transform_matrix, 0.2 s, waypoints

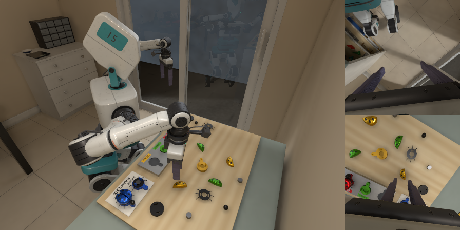R 154 -558 98, 0 2 -100, -60 -80 -2, 38. L 440 201 88, 0 0 -100, 0 100 0, 128. Base. Camera -49 -956 672, 34 74 -58, 91 -42 -1
right matrix: 0.800 -0.600 0.003 0.154 -0.600 -0.800 0.017 -0.558 -0.008 -0.016 -1.000 0.098; gripper: 0.038
left matrix: -1.000 0.000 0.000 0.440 0.000 1.000 -0.001 0.201 0.000 -0.001 -1.000 0.088; gripper: 0.128
base: 0.000 0.000 0.000

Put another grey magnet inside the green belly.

right matrix: 0.858 -0.513 0.003 0.145 -0.513 -0.858 -0.002 -0.616 0.004 0.000 -1.000 0.096
left matrix: -1.000 0.000 0.000 0.440 0.000 1.000 0.000 0.201 0.000 0.000 -1.000 0.089
